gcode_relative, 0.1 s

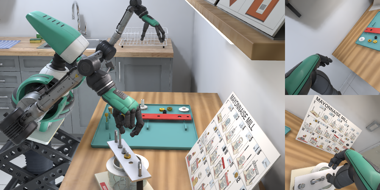R 485 -561 201, 1 0 -100, 97 -25 1, 19, tips 15 31 124, 24 64 125, 6 65 125, -10 40 66, -21 39 59. L 529 395 293, 0 1 -100, -94 34 1, 96, tips 15 12 123, 21 -106 124, 4 -106 125, -13 -107 122, -28 -104 102. Base. Camera 575 -1439 640, -5 94 -35, 100 5 0

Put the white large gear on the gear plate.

T1 G91 G1 X0.1 Y21.6 Z1.5 A0.0 B0.0 C0.0 S22.6
